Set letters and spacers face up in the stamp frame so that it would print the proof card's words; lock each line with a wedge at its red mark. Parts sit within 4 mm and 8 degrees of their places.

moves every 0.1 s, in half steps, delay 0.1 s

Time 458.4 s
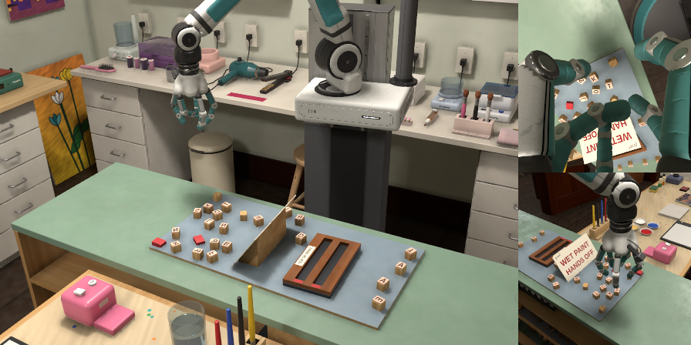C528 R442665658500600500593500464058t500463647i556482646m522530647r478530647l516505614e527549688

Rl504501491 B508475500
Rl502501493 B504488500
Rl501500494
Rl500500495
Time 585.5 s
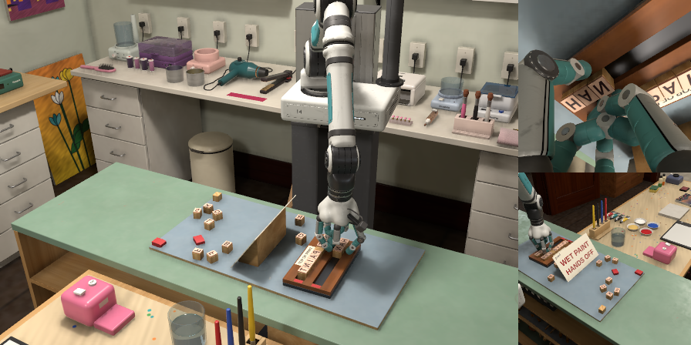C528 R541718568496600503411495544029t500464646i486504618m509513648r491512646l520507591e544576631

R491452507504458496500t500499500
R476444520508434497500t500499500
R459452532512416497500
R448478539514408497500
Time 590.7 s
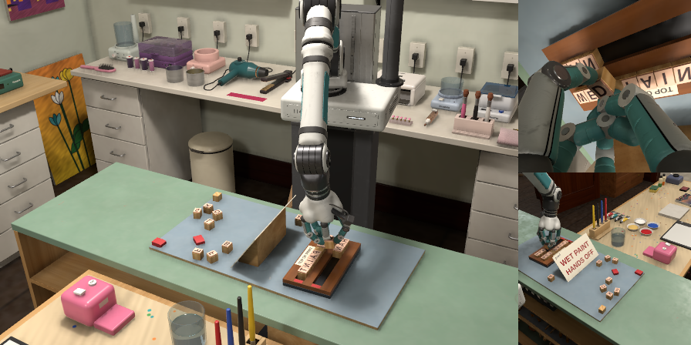C528 R535710564517597516406511533017t500474648i486504618m506510647r493510648l520507591e534579629

hold
hold
R498498504
R498500504
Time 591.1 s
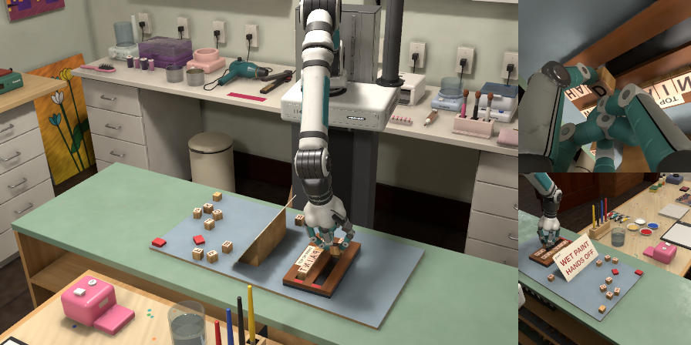C528 R538712561521597513411513544017t500474648i486504618m506510647r493510648l520507591e534581627

R498508504500502496500
R498516504503502494500
R498518504
R498514504500500498500
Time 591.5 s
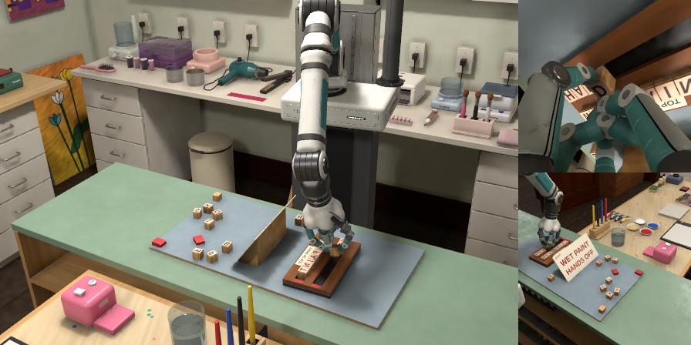C528 R537713562523596514412515544017t500474648i486504618m506510647r493510648l520507591e533582626

R495506506
R493502505500500502500
R498502502505500511500
R506504501510500519500
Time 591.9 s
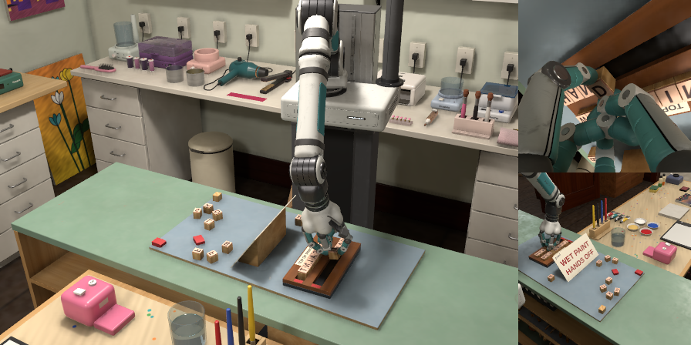C528 R537716562523596514412515545017t500474648i486504618m506510647r493510648l520507591e533584626

R510508501512500523500
R510508503512500523500
R506504503509500515500
R504500504503500506500
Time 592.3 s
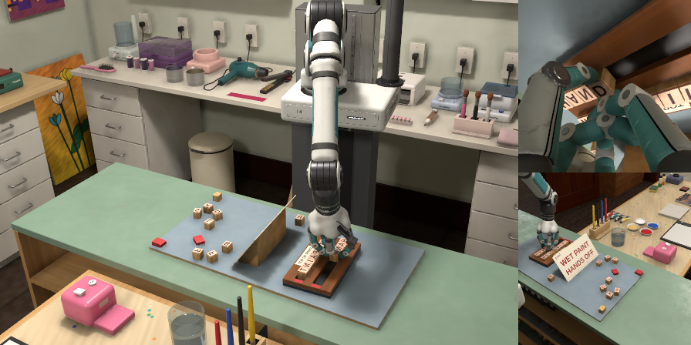C528 R538718562509597522411498545017t500474648i486504618m506510647r493510648l520507591e538587623

hold
hold
hold
Rt500495500m502502500r498502500
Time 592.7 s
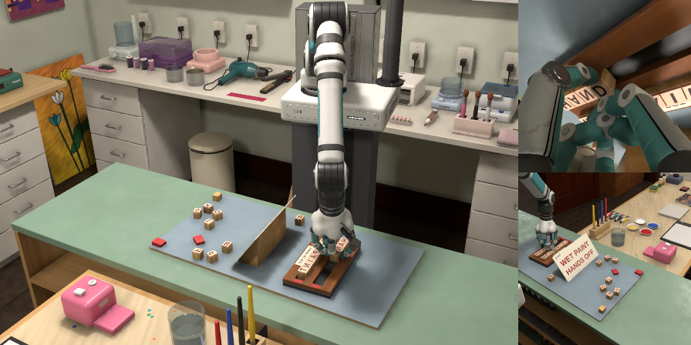C528 R539718562506597523411495545017t500474648i486504618m506510647r493510648l520507591e539587623

hold
Rm502502500
Rt500495500r498502500
Rr500501500
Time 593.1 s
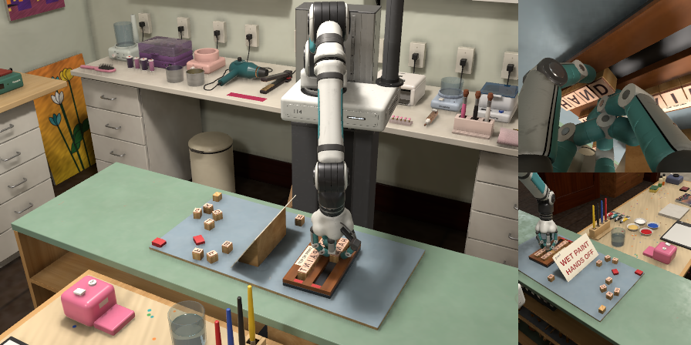C528 R539718563506597523411495545023t500471647i486504618m508512647r492512648l520507591e539587623

Rt500495500
Rt500495500r501499500
hold
Rt500495500
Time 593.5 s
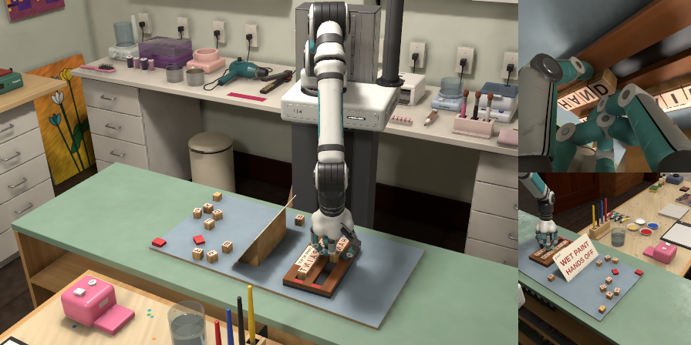C528 R539718562506597523411495545027t500466647i486504618m508512647r492513648l520507591e539587623

Rt500495499
Rt500494500
Rt500495501m499500500
R500494504500498500500t500499501
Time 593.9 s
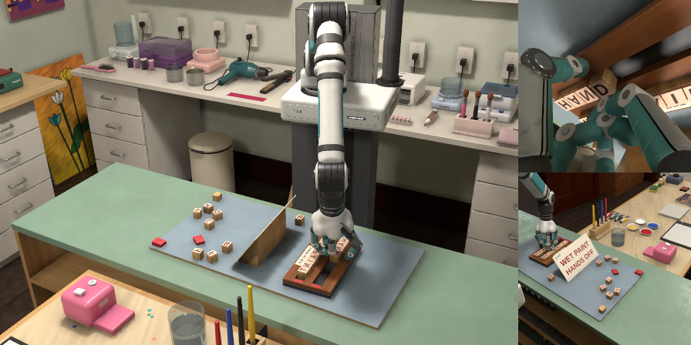C528 R539718562506597523411495545030t500460646i486504618m508512647r492512648l520507591e539587623

R498474504500490500500t500502501
R493446505498482502500t500502501m501500500r499500500
R483418512496470502500t500503500r498502500
R467402525496458500500m502501500
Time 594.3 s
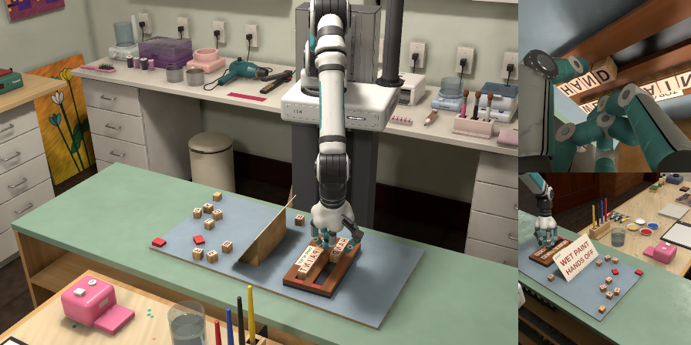C528 R538710563503597523407494537029t500461648i486504618m508512647r492512648l520507591e540584625

R442408538496450500500t500502499
R420426552494446499500
R405454563494444499500m500500499r500500499
R397478568494440497500
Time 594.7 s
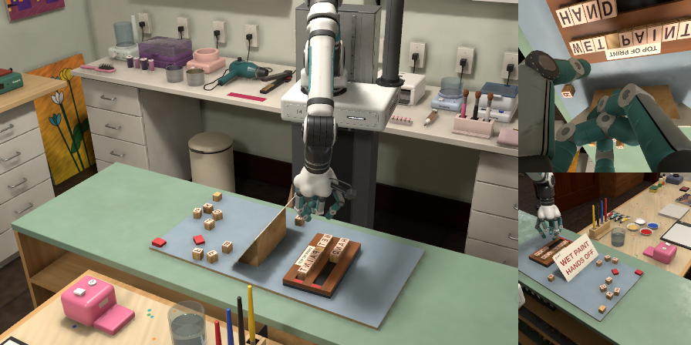C528 R521692573495598517400496495030t500463647i486504618m509513647r490514648l520507591e536566641

R394498570494436497500
R393510567494434497500
R395520568494432495500
R395526568494430495500
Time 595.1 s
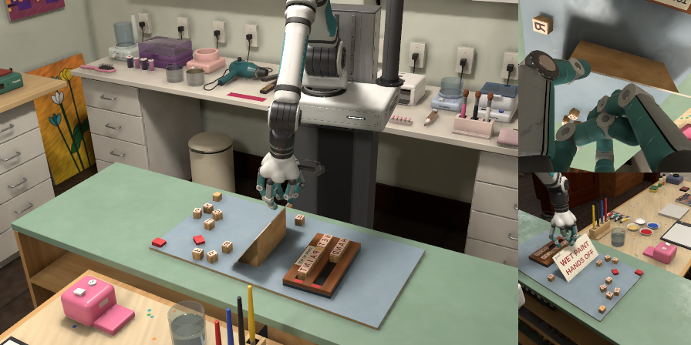C528 R502694585492599510411497455030t500463647i486504618m509513646r490513647l520507591e530561648

R397532568495432493500
R399534568497434494500
R397536568497436494500
R397536568497440494500
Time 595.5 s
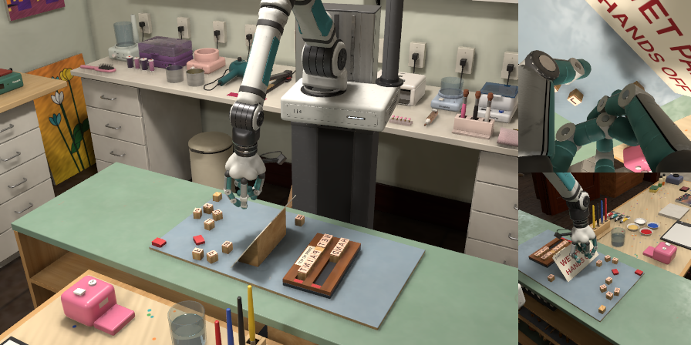C528 R480701599494600503442499418030t500463647i486504618m509513646r490513647l520507591e519560654

R397536568499446494500
R399536564500452496500
R403536560500460496500
R414536556500470498500
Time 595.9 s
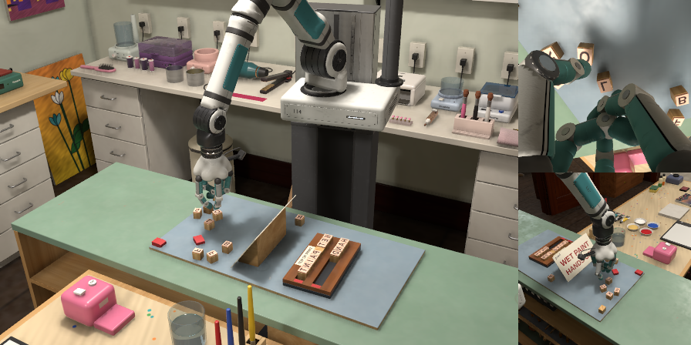C528 R458709613498600500476500403030t500463647i486504618m509513646r490513647l520507591e505565657

R435534544500480498500
R459528528500488500500
R483516512
R496504504
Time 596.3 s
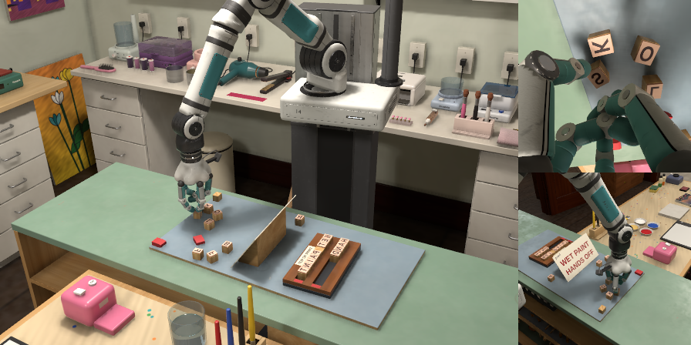C528 R445716621500600500489500401030t500463647i486504618m509513646r490513647l520507591e494571659

hold
R502498502500500500500
hold
hold
hold
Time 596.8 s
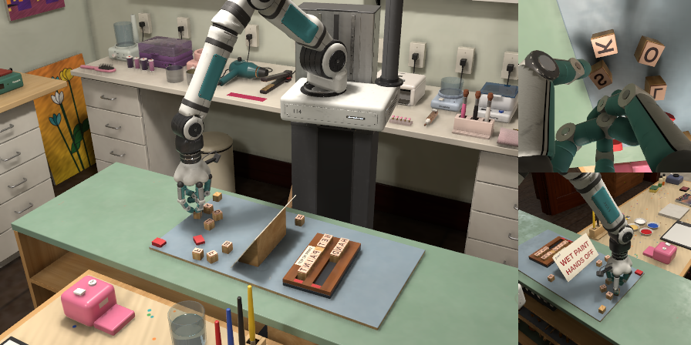C528 R445716621500600500490500401030t500463647i486504618m509513646r490513647l520507591e493572659

hold
R502496500
R504496500
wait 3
R500510500
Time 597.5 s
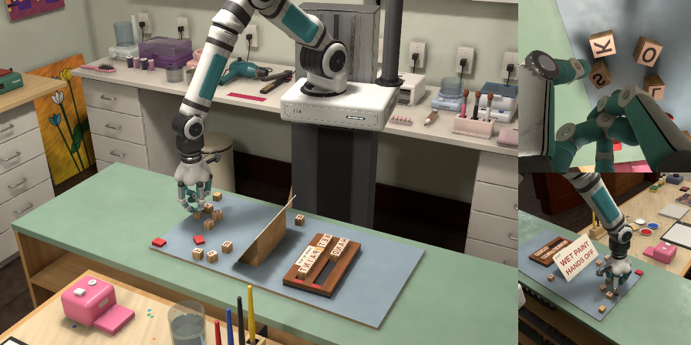C528 R446716621500600500490500401030t500463647i486504618m509513646r490513647l520507591e493571659

R500518500
R500520502
R500516502
hold
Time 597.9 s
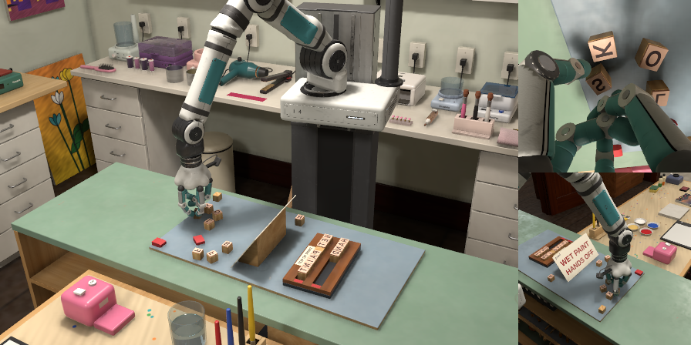C528 R446720621500600500490500401030t500463647i486504618m509513646r490513647l520507591e491574657

hold
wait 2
Rt500503502m498498500r502498500
hold
Rt500504501
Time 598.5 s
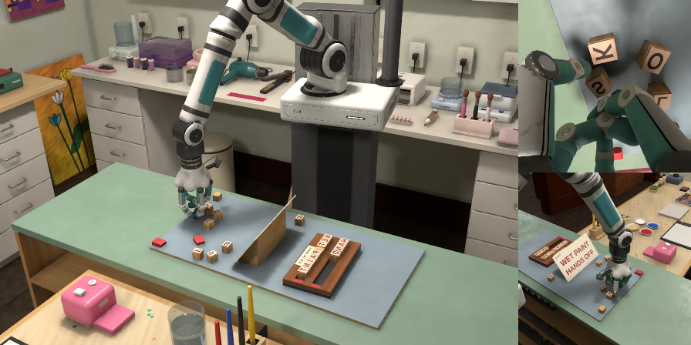C528 R446720620500600500490500401029t500464647i486504618m509512646r491513647l520507591e491574657

Rt500506499m499498500r501498500
Rt500507499m499498500r501498500
Rt500507499m499498500r501498500
Rt500506499m498498500r502497499
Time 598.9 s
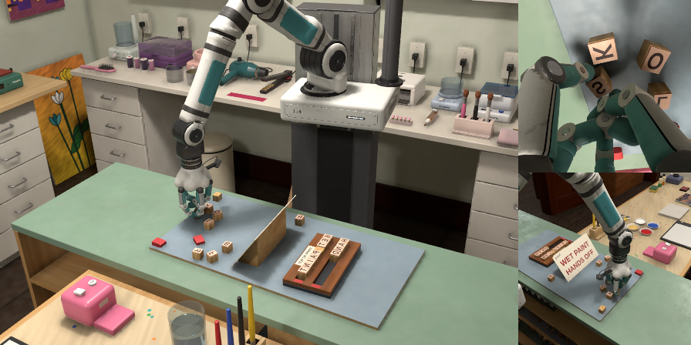C528 R445720620500600500490500401021t500470648i486504618m507510647r492511647l520507591e491574657

Rt500509497r502497499
Rt500509497
Rt500509497m498496499r503496498
hold
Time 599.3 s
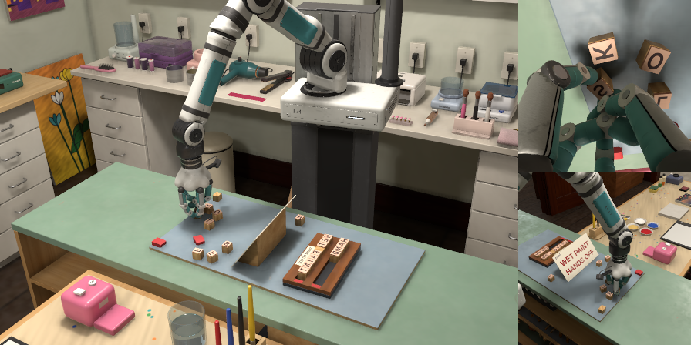C528 R445720621500600500490500401019t500475647i486504618m507511648r492511648l520507591e491574657

Rt500506498m498495498
R500496500t500504498
R500476500
R504450498500504500500
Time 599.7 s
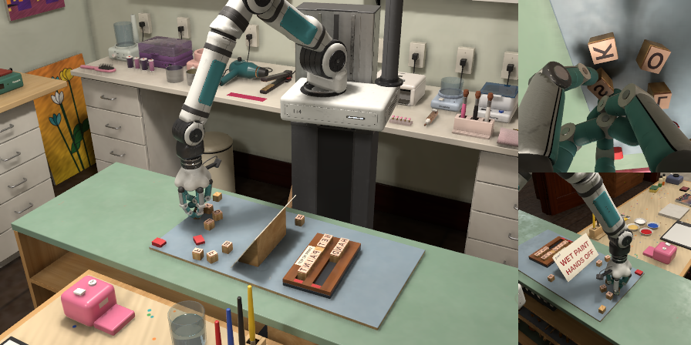C528 R445720620500600500490500401018t500475648i486504618m507511649r493511648l520507591e491574657

R521424490500512500500
R541412476502522500500
R569420455502534500500
R589438439504542498500
